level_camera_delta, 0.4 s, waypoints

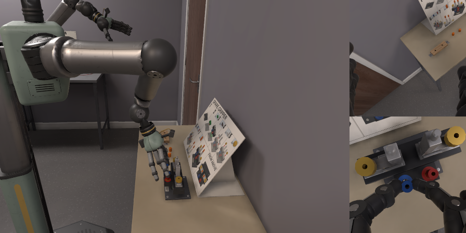R -16 552 760, 45 88 -14, -18 -7 -98, 10, tips 0 -16 145, 23 78 145, 0 12 147, -23 78 145. L -296 131 1354, 80 56 -20, -47 38 -80, 126, tips 0 76 145, 23 -74 147, 0 -74 147, -23 -74 147. Camera 657, 1 41 91, 100 -3 0

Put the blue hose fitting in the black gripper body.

R503503501500500500490t500507498i500499501m500490496r500499500 L500500499
